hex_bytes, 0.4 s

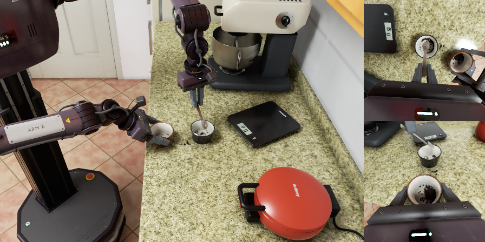R -53 727 730, 75 62 23, 30 0 -96, 83. L 63 639 786, 9 100 -4, -90 6 -43, 11. Camera 762, 1 68 74, 100 -2 0

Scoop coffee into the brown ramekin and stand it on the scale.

8008018008008008005D17D88208378B2788503FF9
